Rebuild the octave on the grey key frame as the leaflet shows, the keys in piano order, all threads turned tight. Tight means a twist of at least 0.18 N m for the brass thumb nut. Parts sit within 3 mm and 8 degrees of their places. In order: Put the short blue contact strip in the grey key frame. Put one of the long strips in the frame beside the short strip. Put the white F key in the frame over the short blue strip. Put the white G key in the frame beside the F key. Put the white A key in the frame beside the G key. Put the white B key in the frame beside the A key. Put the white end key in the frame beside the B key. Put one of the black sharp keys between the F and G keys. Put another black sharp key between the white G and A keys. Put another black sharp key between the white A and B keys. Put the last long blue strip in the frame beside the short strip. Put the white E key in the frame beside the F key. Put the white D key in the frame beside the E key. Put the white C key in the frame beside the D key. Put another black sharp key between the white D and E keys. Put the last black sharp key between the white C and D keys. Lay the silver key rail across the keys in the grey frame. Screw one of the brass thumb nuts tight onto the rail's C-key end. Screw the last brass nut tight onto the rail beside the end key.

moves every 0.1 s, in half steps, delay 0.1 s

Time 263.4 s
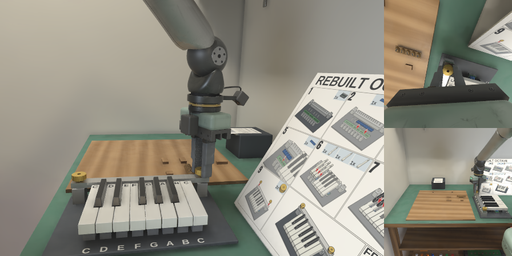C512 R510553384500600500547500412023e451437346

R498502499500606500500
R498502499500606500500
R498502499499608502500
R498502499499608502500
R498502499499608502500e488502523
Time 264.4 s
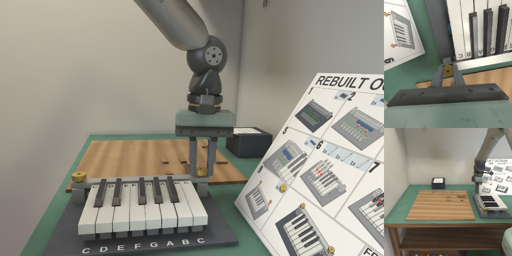C512 R510553384500600500400500501023e443437361

R500500500500540500510
R500500500500516500508e503500499
R500500500500504500500
hold
R499500502500492500500
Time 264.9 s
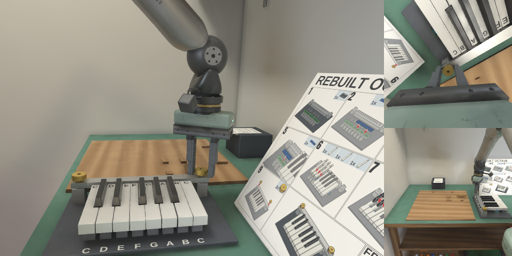C512 R510553384500600500404500529031e442438363

R500500500500454500500
R500500500500412500500
R500500500500394500500
R500500500500392500500
R500500500500394500500
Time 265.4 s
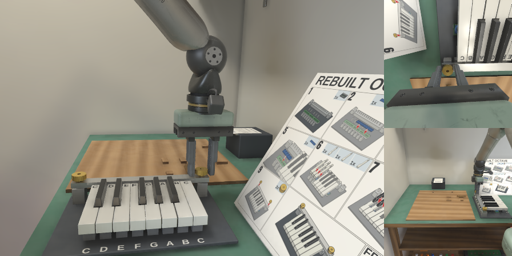C512 R510553384500600500407500463031e444437360

R500500500502394501500e518498466
R500500500502392501500
R501500498500392500500
R500500500500392500500
R500500500500394500500
